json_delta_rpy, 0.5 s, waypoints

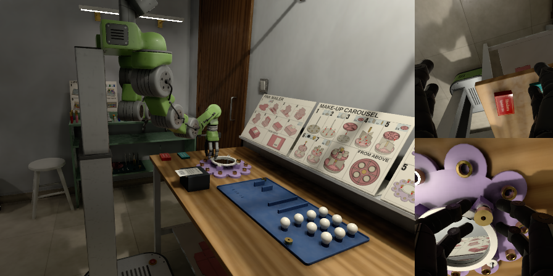R 503 166 66, 0 0 -100, 15 99 0, 31, tips 19 -23 146, 18 24 147, -18 24 147, -18 -24 147. L 270 564 151, 0 0 -100, 95 -31 0, 126, tips 18 74 147, 18 -74 147, -18 -74 147, -18 74 147. Base. Camera -130 -1120 539, 41 88 -25, 91 -42 4

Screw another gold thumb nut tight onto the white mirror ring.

{"right": {"position": {"x": 2.8, "y": 4.8, "z": 0.0}, "rotation": {"roll": 0.0, "pitch": 0.2, "yaw": 65.8}, "thumb": {"thumb_x": 0.0, "thumb_y": 0.7, "thumb_z": -0.4}, "index": {"index_x": 0.0, "index_y": 1.0, "index_z": 0.3}, "middle": {"middle_x": 0.0, "middle_y": -0.5, "middle_z": 0.0}, "ring": {"ring_x": 0.0, "ring_y": -0.2, "ring_z": 0.1}}, "left": {"position": {"x": -0.1, "y": 0.2, "z": -0.2}, "rotation": {"roll": 0.1, "pitch": 0.0, "yaw": 0.0}}}
